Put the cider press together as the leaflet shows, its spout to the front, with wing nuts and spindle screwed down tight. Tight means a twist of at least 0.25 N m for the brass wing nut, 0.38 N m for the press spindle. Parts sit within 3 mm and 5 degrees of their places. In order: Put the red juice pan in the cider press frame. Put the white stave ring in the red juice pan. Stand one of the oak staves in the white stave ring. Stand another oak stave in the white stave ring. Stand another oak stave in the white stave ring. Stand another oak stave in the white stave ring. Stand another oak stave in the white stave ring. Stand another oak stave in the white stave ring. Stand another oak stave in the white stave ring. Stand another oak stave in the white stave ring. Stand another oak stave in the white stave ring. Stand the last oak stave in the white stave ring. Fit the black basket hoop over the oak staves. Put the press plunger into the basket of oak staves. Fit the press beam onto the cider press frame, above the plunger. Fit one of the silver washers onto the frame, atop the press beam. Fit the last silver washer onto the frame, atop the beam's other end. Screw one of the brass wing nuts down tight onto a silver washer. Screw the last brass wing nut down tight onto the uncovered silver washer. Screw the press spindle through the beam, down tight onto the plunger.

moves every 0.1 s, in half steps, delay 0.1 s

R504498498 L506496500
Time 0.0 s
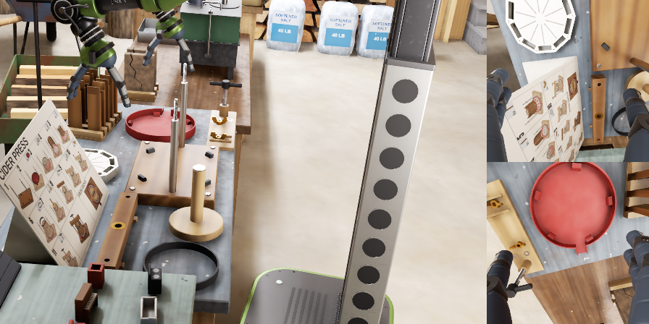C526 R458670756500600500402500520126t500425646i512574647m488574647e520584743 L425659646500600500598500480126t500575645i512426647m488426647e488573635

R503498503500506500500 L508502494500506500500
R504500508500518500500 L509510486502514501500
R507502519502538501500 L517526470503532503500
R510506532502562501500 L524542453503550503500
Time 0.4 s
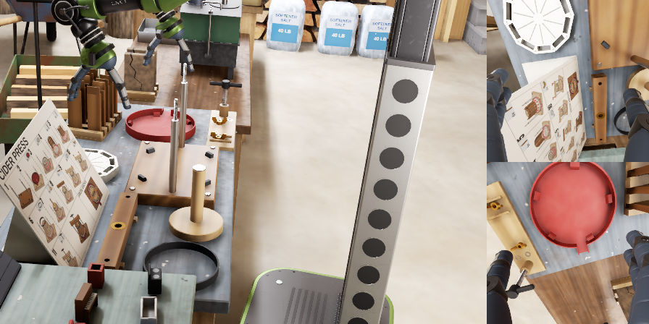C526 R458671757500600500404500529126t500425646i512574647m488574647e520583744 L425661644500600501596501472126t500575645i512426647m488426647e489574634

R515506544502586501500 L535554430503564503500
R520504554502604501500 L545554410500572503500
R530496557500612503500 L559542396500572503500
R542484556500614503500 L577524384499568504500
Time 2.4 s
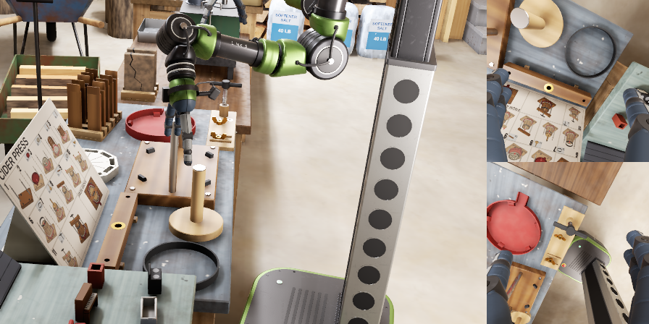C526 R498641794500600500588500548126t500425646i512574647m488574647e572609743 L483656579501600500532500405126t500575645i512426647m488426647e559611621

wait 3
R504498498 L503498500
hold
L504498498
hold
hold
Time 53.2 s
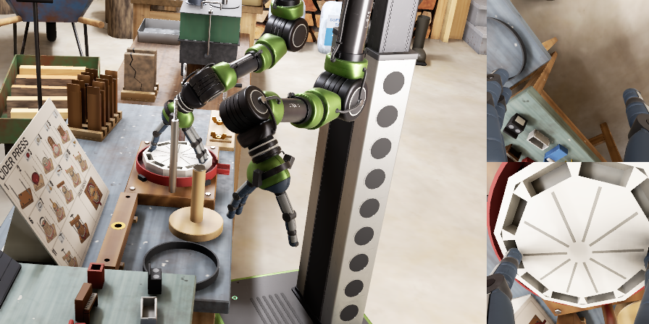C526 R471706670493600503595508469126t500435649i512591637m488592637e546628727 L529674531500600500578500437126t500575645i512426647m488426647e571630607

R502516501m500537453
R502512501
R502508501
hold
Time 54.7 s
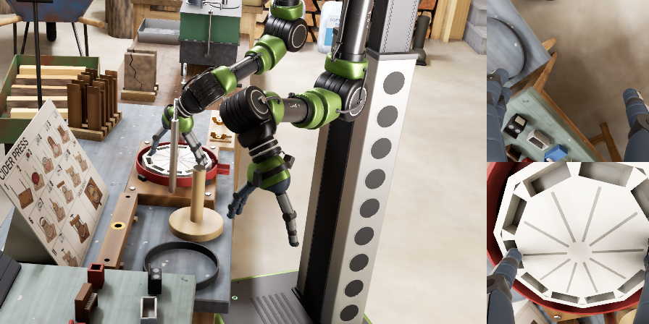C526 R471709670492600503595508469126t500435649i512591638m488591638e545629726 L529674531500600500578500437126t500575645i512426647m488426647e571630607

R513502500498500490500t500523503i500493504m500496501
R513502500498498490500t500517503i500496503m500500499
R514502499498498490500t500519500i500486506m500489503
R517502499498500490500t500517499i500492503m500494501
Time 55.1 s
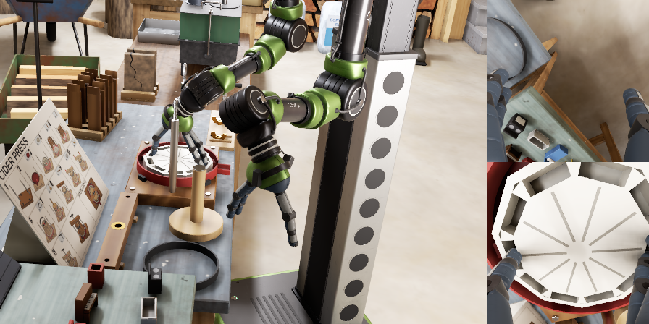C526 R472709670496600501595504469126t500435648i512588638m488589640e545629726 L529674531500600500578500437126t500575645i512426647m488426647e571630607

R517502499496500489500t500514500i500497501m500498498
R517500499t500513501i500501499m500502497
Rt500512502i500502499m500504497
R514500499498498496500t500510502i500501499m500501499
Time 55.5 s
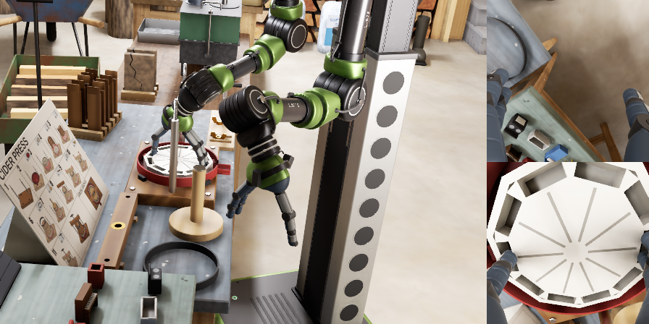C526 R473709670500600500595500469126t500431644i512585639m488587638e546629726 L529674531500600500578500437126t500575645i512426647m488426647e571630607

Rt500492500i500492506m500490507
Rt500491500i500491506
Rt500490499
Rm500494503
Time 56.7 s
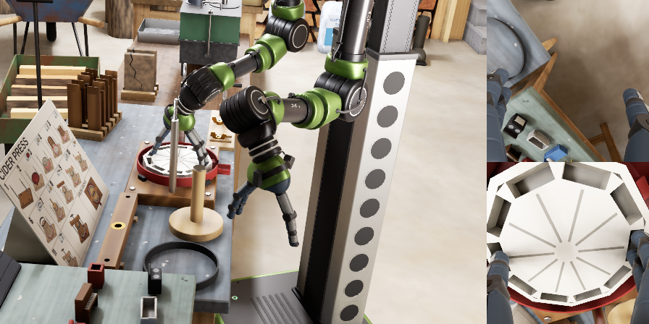C526 R475709669502600499595497469126t500421644i512578644m488575646e546629726 L530674531500600500578500437126t500575645i512426647m488426647e571630607

R500496503t500496497
R500492503
R500486503
R500482503t500496498m500501500
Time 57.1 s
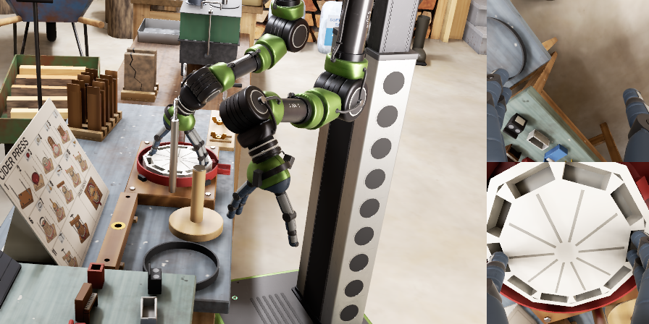C526 R475708669502600499595497470126t500420642i512578644m488577645e546628726 L529674531500600500578500437126t500575645i512426647m488426647e571630607

R502478501t500499500
R502474501t500503502
R502470501
R502470501t500503502
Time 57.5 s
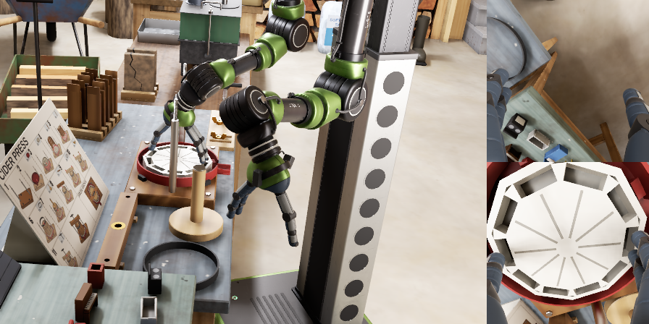C526 R475704669502600499595498469126t500419642i512578644m488578645e547628727 L529674531500600500578500437126t500575645i512426647m488426647e571630607

hold
hold
hold
hold
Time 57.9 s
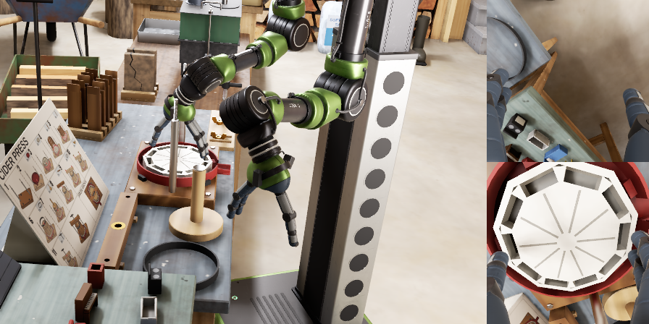C526 R475701669502600499595498469126t500421644i512578644m488578645e547628727 L529674531500600500578500437126t500575645i512426647m488426647e571630607

hold
hold
R502498501
R503498503
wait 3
R489494509500504500500t500507502i500495502m500494502
R476490519501510498500t500513502i500488502m500488502
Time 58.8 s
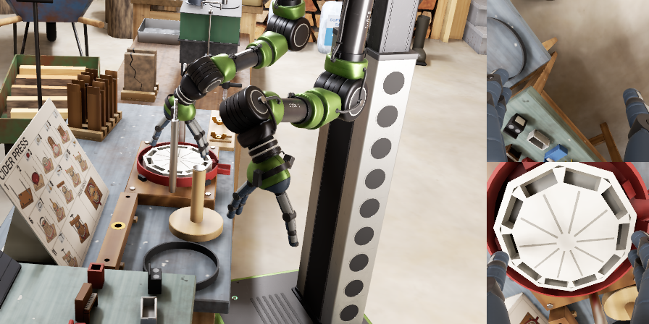C526 R475701670502600499595498469126t500421644i512578645m488578645e547628728 L529674531500600500578500437126t500575645i512426647m488426647e571630607

R452480538501518498500t500511502
R432472555503528497500t500512500i500488500m500488500
R419466568503532497500t500511500i500488500m500488500
R414464574503536497500t500511500i500488500m500488500
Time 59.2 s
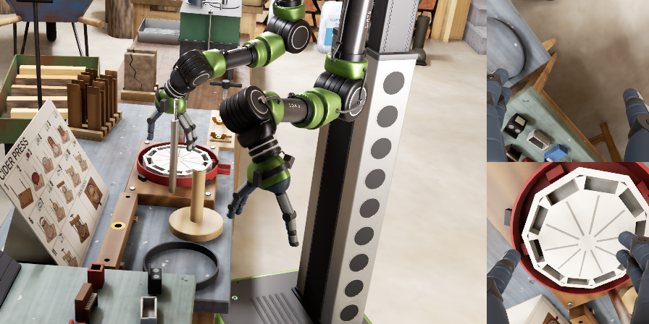C526 R467698676504600500591496459108t500437646i512563647m488562647e547629724 L529674531500600500578500437126t500575645i512426647m488426647e571630607

R415462582503538497500t500511500i500488500m500488500
R417460592503540500500t500511500i500488500m500488500
R416456602502544501500t500511500i500488500m500488500
R414454614500546503500t500511500i500488500m500488500
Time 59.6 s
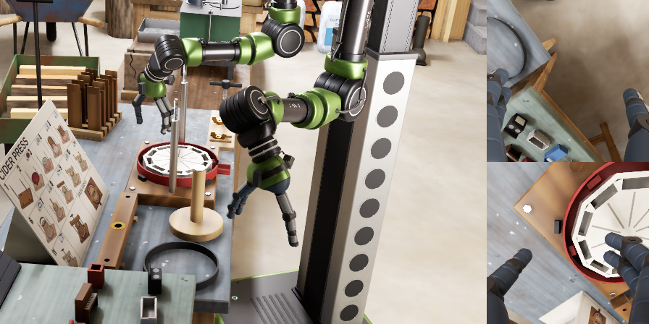C526 R451691691505600499578495438077t500452646i512546646m488546647e541630716 L529674531500600500578500437126t500575645i512426647m488426647e571630607

R412452622499550502500t500511500i500488500m500488500
R411450627499550502500t500511500i500488500m500488500
R411450627500552503500t500512500i500488500m500488500
R413450625500550503500t500512500i500488500m500488500
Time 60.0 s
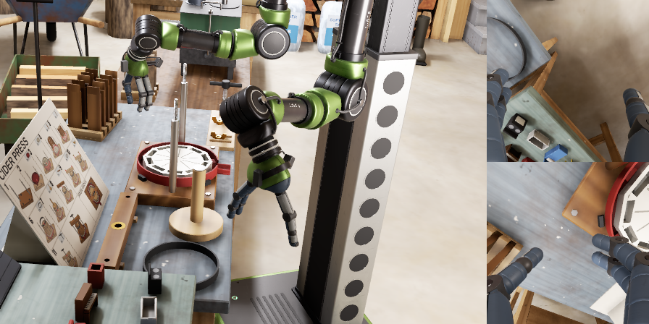C526 R436683711504600496558495419049t500466646i512532647m488532647e530630712 L529674531500600500578500437126t500575645i512426647m488426647e571630607

R416454618502548501500t500513500i500488500m500488500
R423458610502544501500t500513500i500488500m500488500
R427462606502542501500t500504499i500498500m500498500
R426464603500542500500t500513495i500490497m500490497
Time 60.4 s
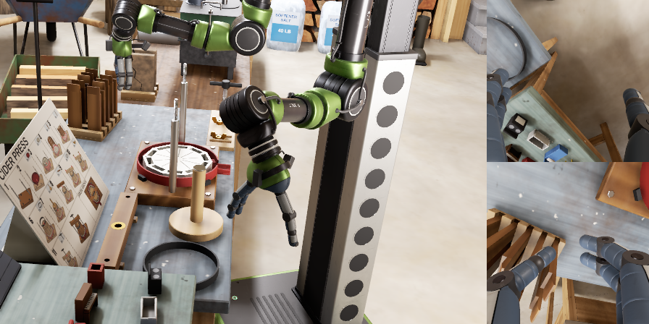C526 R424677727502600495537495407024t500479646i512520647m488520647e517629712 L529674531500600500578500437126t500575645i512426647m488426647e571630607

R421466609500542500500t500503500i500497500m500498500
R415468616497546500500t500511497i500491498m500491498
R411476624499548502500t500498502i500500501m500500501
R410484625499550502500t500504499i500496499m500496499
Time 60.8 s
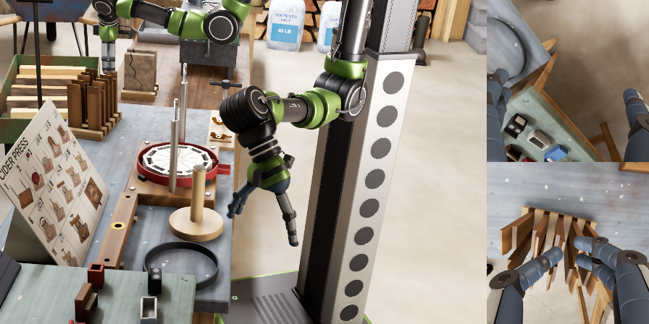C526 R411672745501600494513493401009t500487644i512514645m488514646e500624717 L529674531500600500578500437126t500575645i512426647m488426647e571630607

R419504615500544500500t500511496i500491497m500490497
R432522597499538502500t500497501i500501501m500501501
R456536565500526500500
R476538537
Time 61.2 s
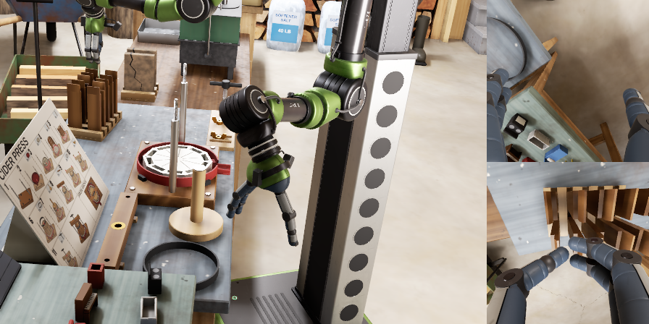C526 R397674763500600492489492401003t500490643i512511645m488510645e480613727 L529674531500600500578500437126t500575645i512426647m488426647e571630607

R491526516502506501500
hold
R502504501
hold
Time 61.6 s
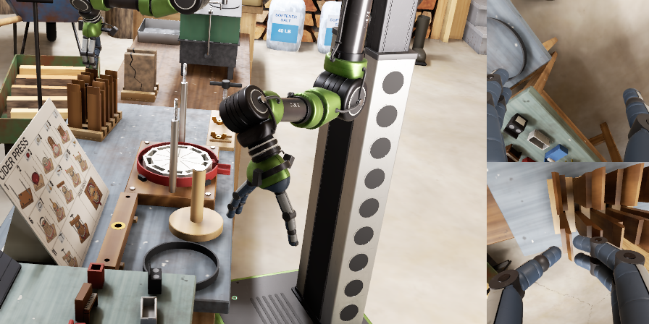C526 R395678767499600493484493402013t500484645i512515646m488515647e475607730 L529674531500600500578500437126t500575645i512426647m488426647e571630607

hold
R501498498
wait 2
R503496497
hold
R503496497
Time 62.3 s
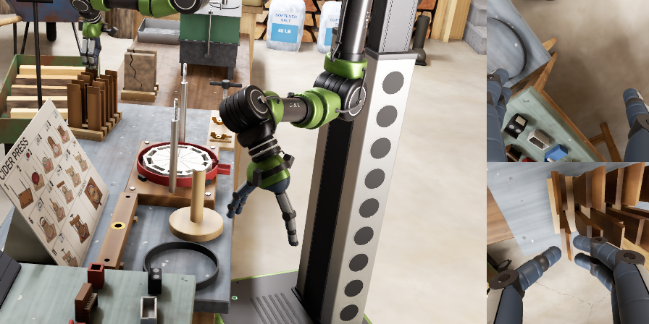C526 R395678767499600493484493401013t500484645i512515646m488515647e475608730 L529674531500600500578500437126t500575645i512426647m488426647e571630607

hold
hold
R501504498
R500510497
R500520497
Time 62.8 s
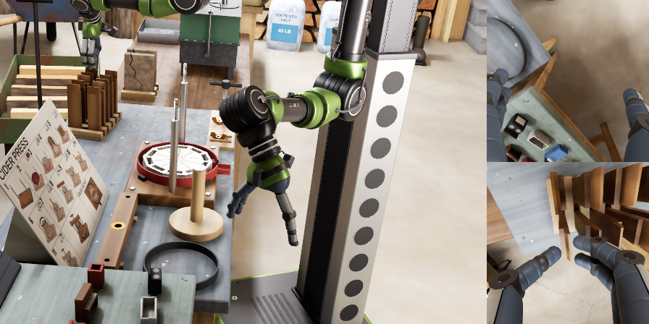C526 R395679766499600493484493401013t500484645i512515646m488515647e475607730 L529674531500600500578500437126t500575645i512426647m488426647e571630607

R501524498
R501524498
R503520500
R503512500499500502500
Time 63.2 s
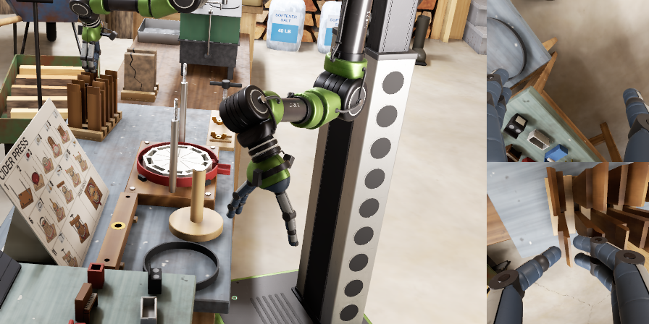C526 R394683766499600493484493401013t500484645i512515646m488515647e473606730 L529674531500600500578500437126t500575645i512426647m488426647e571630607

hold
R503500500
hold
hold
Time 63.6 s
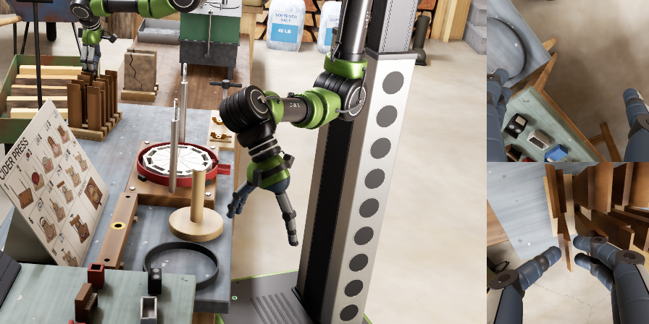C526 R394684766499600492484492402013t500484645i512515646m488515647e473606730 L529674531500600500578500437126t500575645i512426647m488426647e571630607

hold
Rt500503500i500496500m500496500
R503500500t500504500m500495500
Rt500504500i500495500m500495500
R503498500t500504500i500495500m500495500
Rt500504500i500495500m500495500
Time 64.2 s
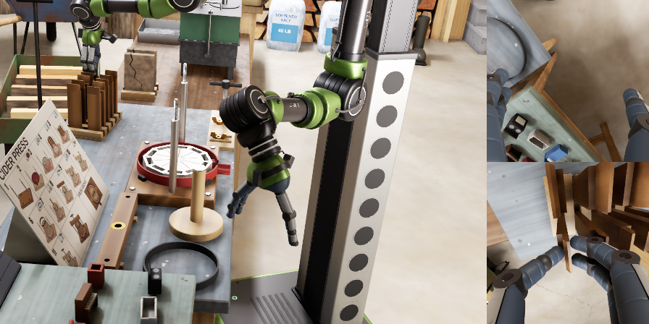C526 R394684766499600492484492402005t500488645i512510647m488510647e473606730 L529674531500600500578500437126t500575645i512426647m488426647e571630607

R501494498t500499500i500498500m500499500
R501482498t500509496i500494497m500493497
R503464500t500518491i500487493m500486493
R503440503503496500500t500525486i500482490m500481490
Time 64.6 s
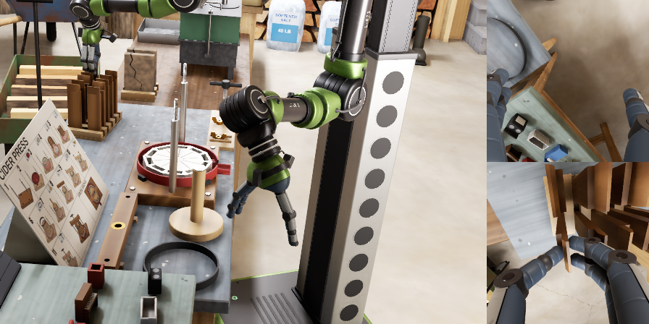C526 R394683766499600492485492402002t500488645i512508646m488508647e473606730 L529674531500600500578500437126t500575645i512426647m488426647e571630607

R505418504503492500500t500523487
R504390501507482501500i500482491
R508368496509470502500m500481490
R513354485510458503500
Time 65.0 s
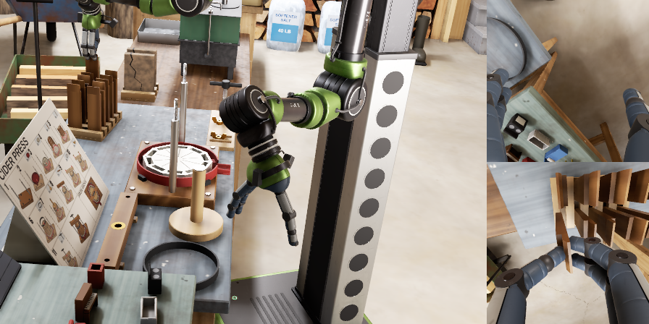C526 R394669767499600495491494401001t500490644i512508646m488508646e476609729 L529674531500600500578500437126t500575645i512426647m488426647e571630607

R520352473510450503500
R530364455507448504500
R543384440503448500500
R556412419497446497500
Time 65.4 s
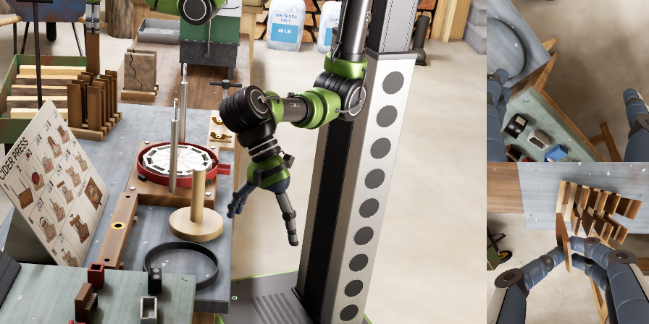C526 R398644761497600499521500402001t500490644i512508646m488508646e484615725 L529674531500600500578500437126t500575645i512426647m488426647e571630607

R567440399494442495500
R574470384494440492500
R580492374494438492500
R580514371494438492500
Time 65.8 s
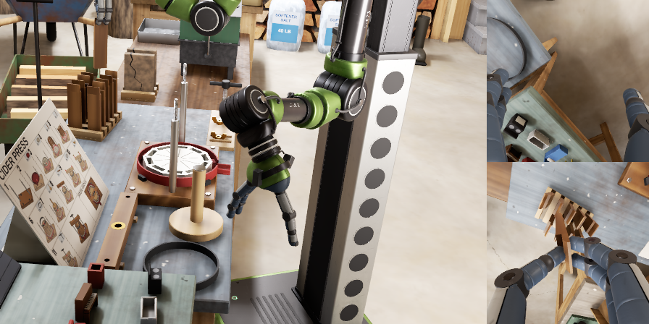C526 R409637743501600496552496415001t500490644i512508646m488508646e493621719 L529674531500600500578500437126t500575645i512426647m488426647e571630607

R581528370495438493500
R580540371497440495500
R577548371497440497500
R577552371498438499500
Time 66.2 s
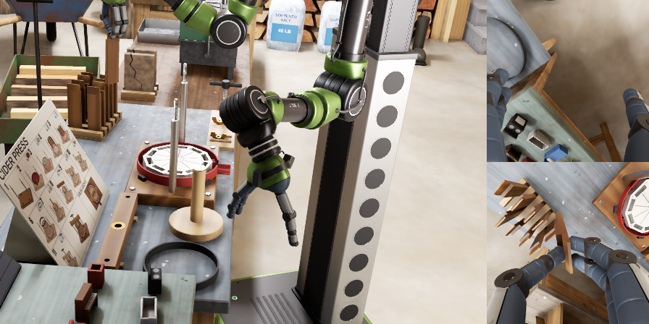C526 R421641724505600496575493434001t500490644i512508646m488508646e505626714 L529674531500600500578500437126t500575645i512426647m488426647e571630607

R576554373498438499500
R577554374500438500500
R576556373497440500500
R576556373497440500500
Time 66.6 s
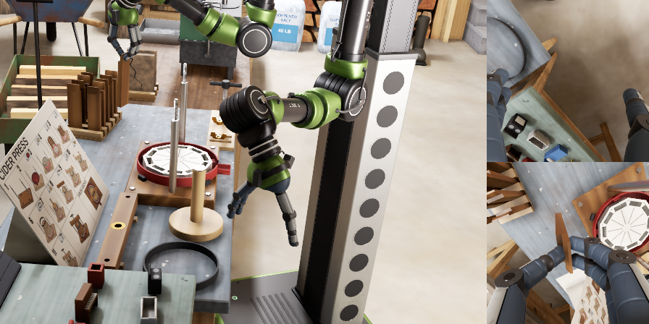C526 R433650703507600499593493464001t500490644i512508646m488508646e521629711 L529674531500600500578500437126t500575645i512426647m488426647e571630607

R576556373497440500500
R577556374497438500500
R576556376497440500500
R571552382498444499500
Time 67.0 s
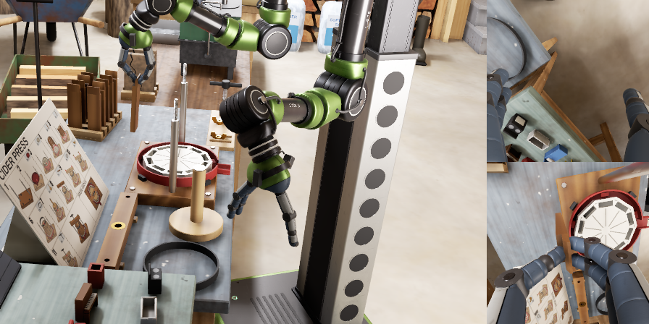C526 R447660680507600501600493502001t500490644i512508646m488508646e536630713 L529674531500600500578500437126t500575645i512426647m488426647e571630607

R563548394498450499500
R550538419497460500500
R535528443497472500500
R521516468497484500500
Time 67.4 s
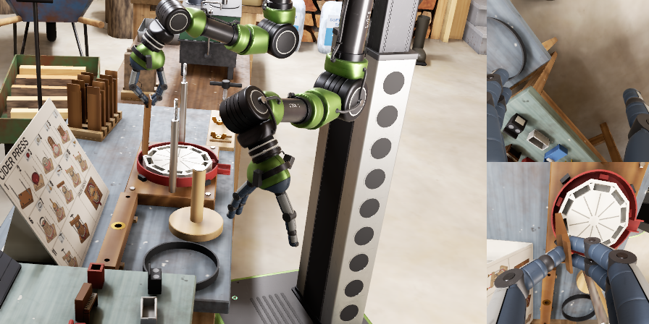C526 R456667665506600503596493527001t500490644i512508646m488508646e538630716 L529674531500600500578500437126t500575645i512426647m488426647e571630607

hold
hold
Rt500521489
hold
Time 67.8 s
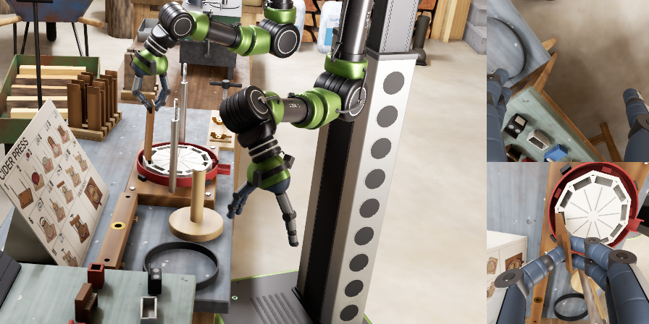C526 R457668663506600502595493530001t500490644i512508646m488508646e539630716 L529674531500600500578500437126t500575645i512426647m488426647e571630607

hold
hold
hold
R502500504
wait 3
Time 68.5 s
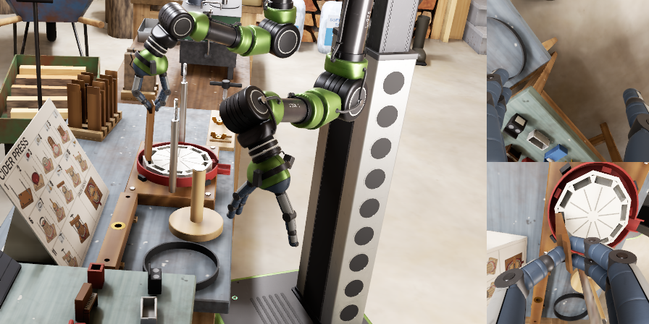C526 R457668663506600502595493530001t500490644i512508646m488508646e539630716 L529674531500600500578500437126t500575645i512426647m488426647e571630607

hold
R503500503
R506504502
R509506502
R510506503500498500500
R510504503
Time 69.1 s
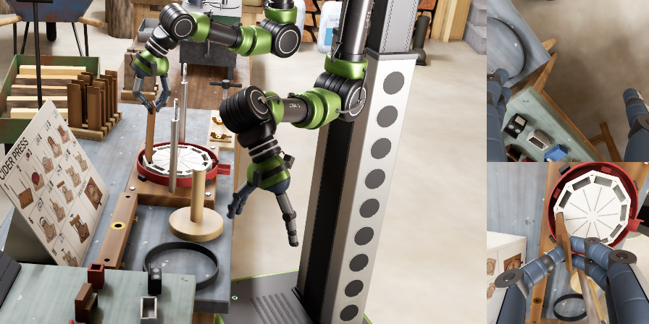C526 R458669664506600502595493530001t500490644i512508646m488508646e540630717 L529674531500600500578500437126t500575645i512426647m488426647e571630607

R507504504
R506506502
R503508503
R502510501
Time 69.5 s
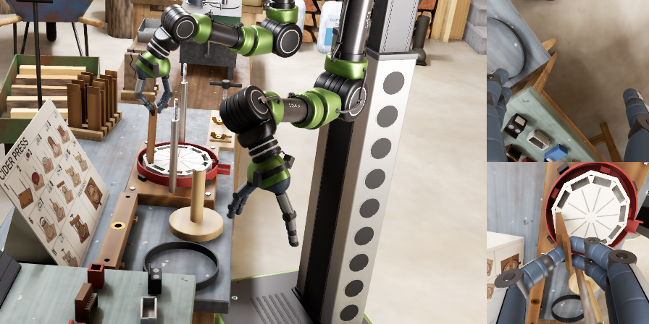C526 R458670664507600502595493531001t500490644i512508646m488508646e541630717 L529674531500600500578500437126t500575645i512426647m488426647e571630607

R502510501
R500512503
R499512502500500497500
R496512502
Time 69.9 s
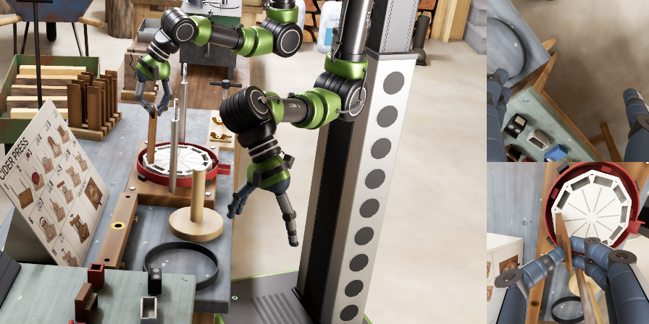C526 R458672664507600502595493531001t500490644i512508646m488508646e541630718 L529674531500600500578500437126t500575645i512426647m488426647e571630607

R494512500500500497500
R496514502500500497500
R496512502501500496500
R496510502
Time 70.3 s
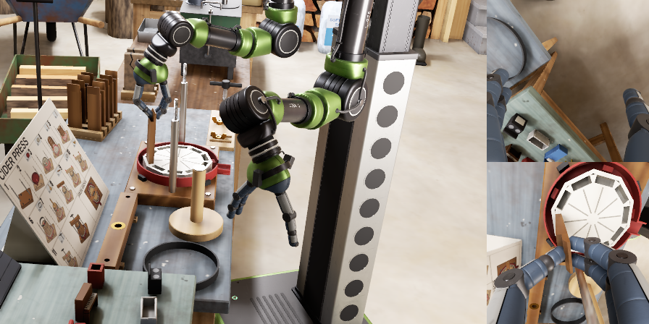C526 R457675664509600502595491531001t500490644i512508646m488508646e540630717 L529674531500600500578500437126t500575645i512426647m488426647e571630607

R497508500500500497500m500480489
hold
hold
R502498501
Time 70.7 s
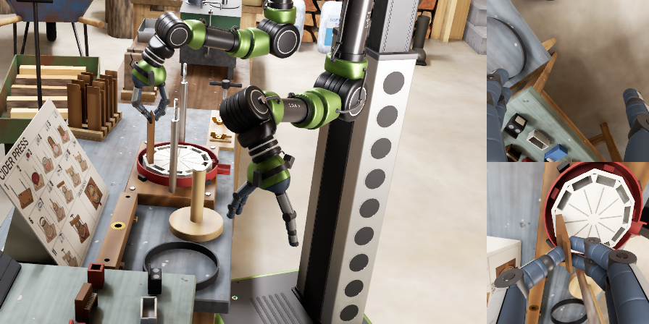C526 R457676664510599502595489531001t500490644i512508646m488508646e539630716 L529674531500600500578500437126t500575645i512426647m488426647e571630607

hold
R502500501
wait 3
Rt500520490m500481490
Rt500510496i500491496m500491496
R502496501t500499500i500500501m500500501
R502484501t500498500i500502500m500501500
R502472501t500498500i500503500m500503500
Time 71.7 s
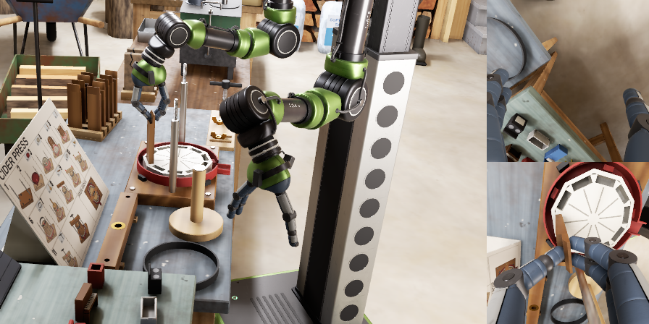C526 R457675664510599502595489531003t500488645i512509647m488509647e539630716 L529674531500600500578500437126t500575645i512426647m488426647e571630607

R498458509500504500500t500498499i500503499m500503499
R492448519500510500500
R475446542500526500500t500499500i500503500m500504500
R457450566500540500500t500499501
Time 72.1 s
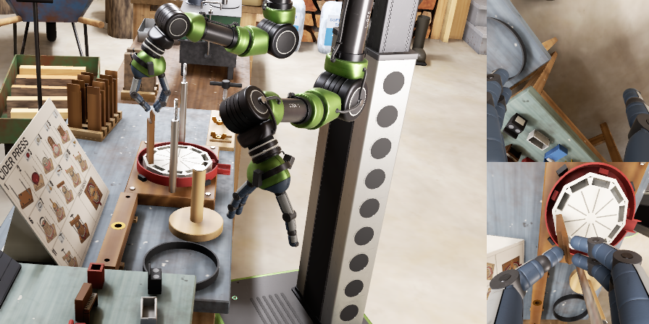C526 R455668666510599501596490525009t500486644i512512646m488512646e538630715 L529674531500600500578500437126t500575645i512426647m488426647e571630607

R439462590502556501500t500499501i500502500
R428476607502566501500t500499501i500502500
R425490617502572501500
R422498620502574501500
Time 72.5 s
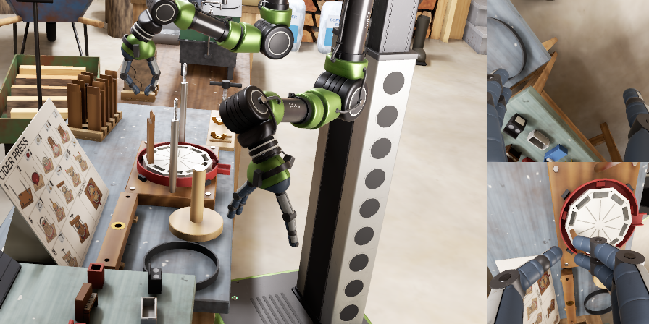C526 R444663682510599498599490492013t500485645i512515646m488514647e533630712 L529674531500600500578500437126t500575645i512426647m488426647e571630607

R422504620502574501500t500499500
R421506622503574503500
R421506622504574501500
R421506622504574501500
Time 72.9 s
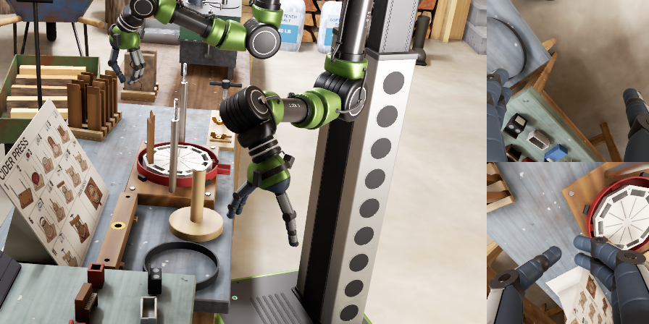C526 R431664701508599494587490452014t500484645i512515646m488515647e524630711 L529674531500600500578500437126t500575645i512426647m488426647e571630607

R422506620503576500500
R422508620502576501500
R422508620502576501500
R421508622504574501500
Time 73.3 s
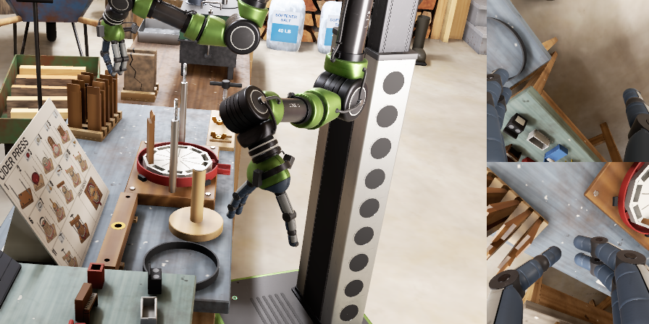C526 R418665721505599491559490420014t500484645i512515646m488515647e510627712 L529674531500600500578500437126t500575645i512426647m488426647e571630607

R422506620504574501500
R422508620504574501500
R423514619503574500500
R425522617503572500500
